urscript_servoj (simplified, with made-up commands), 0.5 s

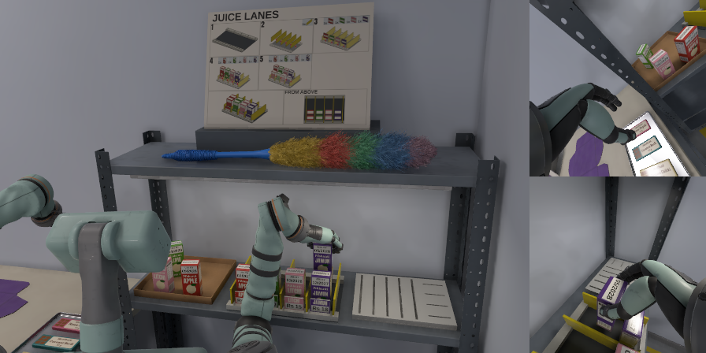R joints 80 11 29 115 2 -154 117, 542 -410 147, 62 -16 -77, -25 -97 0, 42, tips 13 11 105, 17 65 105, 3 66 105. L joints 121 85 -60 116 130 -110 90, 492 208 188, 0 0 -100, -99 13 0, 48, tips 12 -9 104, 17 -70 105, 4 -70 105. Torso joints 124. Base. Camera -478 -273 648, 96 1 -29, -1 -100 -4
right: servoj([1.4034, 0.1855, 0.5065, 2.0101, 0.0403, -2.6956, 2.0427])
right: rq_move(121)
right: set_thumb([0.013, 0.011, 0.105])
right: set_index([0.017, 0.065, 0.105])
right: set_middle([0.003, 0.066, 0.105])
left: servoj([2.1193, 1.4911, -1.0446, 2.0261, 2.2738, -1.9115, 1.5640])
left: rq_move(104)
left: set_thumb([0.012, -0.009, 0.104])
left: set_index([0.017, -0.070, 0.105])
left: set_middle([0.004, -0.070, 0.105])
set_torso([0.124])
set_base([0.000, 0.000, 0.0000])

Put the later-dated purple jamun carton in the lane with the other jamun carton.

right: servoj([1.2973, 0.1329, 0.5125, 2.0491, 0.0138, -2.6634, 2.0329])
right: rq_move(168)
right: set_thumb([0.016, 0.035, 0.100])
right: set_index([0.017, 0.052, 0.103])
right: set_middle([0.004, 0.057, 0.103])
set_base([0.000, 0.000, -0.0003])
